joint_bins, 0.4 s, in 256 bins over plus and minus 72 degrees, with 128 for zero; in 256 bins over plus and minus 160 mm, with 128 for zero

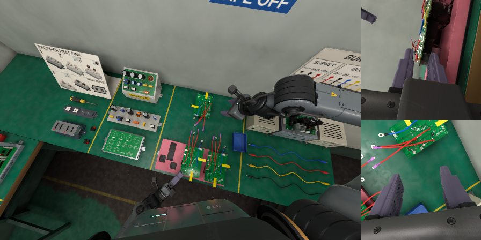R joints 103 69 -106 137 -69 -18 -75, 417 -266 284, 39 10 -91, 71 -66 23, 56. L joints -44 22 -29 97 -23 38 -110, 132 2 56, 59 -80 2, 2 -2 -100, 24. Torso joints 511. Base. Camera 212 -8 815, 31 -4 -95, -14 -99 0

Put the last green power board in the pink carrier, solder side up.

128 128 128 128 128 128 127 152 121 143 144 154 123 110 144 65 129 128 128 128
